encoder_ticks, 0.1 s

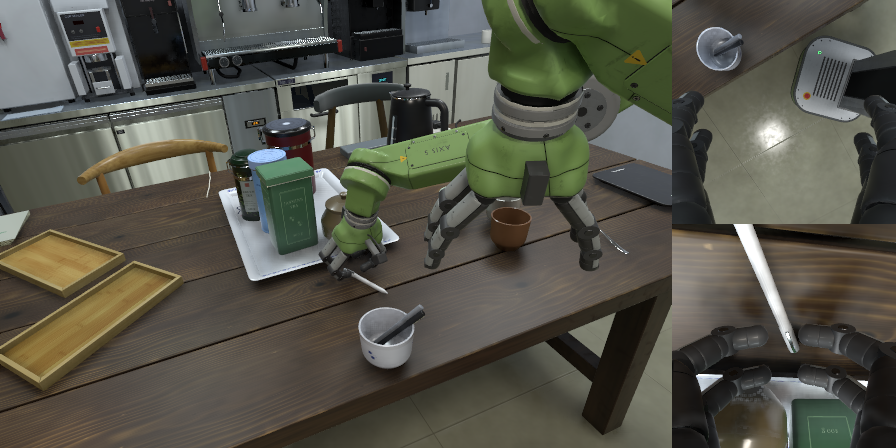R joints -16 17 24 35 141 77 128, 608 -121 14, 27 -21 -94, 62 79 0, 22, tips 18 -19 131, 18 19 131, -18 19 131, -18 -19 131. L joints 2 -65 86 98 130 158 132, 318 134 281, 3 -28 -96, -97 -24 3, 126, tips 18 74 147, 18 -74 147, -18 -74 147, -18 74 147. Torso joints 784. Camera 316 531 527, 38 -78 -49, -91 -40 -7
1868,2246,2321,2448,3647,2930,3502,22,18,-19,131,18,19,131,-18,19,131,-18,-19,131,2068,1314,3025,3164,3523,3846,3552,126,18,74,147,18,-74,147,-18,-74,147,-18,74,147,784

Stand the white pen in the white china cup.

1870,2265,2293,2434,3655,2898,3519,22,18,-19,131,18,19,131,-18,19,131,-18,-19,131,2068,1313,3025,3164,3523,3847,3552,126,18,74,147,18,-74,147,-18,-74,147,-18,74,147,784
